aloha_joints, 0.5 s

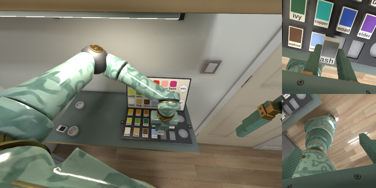R joints 108 49 -72 132 -111 131 -140, 294 -187 346, 0 0 -100, 0 -100 0, 110. L joints 92 17 -113 106 -121 80 -91, 373 41 68, 0 1 -100, 36 -93 0, 29. Torso joints 427. Base. Head 24 46. Camera 112 32 566, 63 28 -72, 41 -91 0
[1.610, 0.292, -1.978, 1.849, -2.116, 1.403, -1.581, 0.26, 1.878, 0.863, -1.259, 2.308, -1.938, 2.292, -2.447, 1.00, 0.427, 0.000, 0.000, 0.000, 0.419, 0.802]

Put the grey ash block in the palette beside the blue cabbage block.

[1.544, 0.211, -1.994, 1.742, -2.136, 1.363, -1.584, 0.01, 1.877, 0.865, -1.257, 2.309, -1.938, 2.291, -2.448, 1.00, 0.427, 0.000, 0.000, 0.000, 0.417, 0.802]
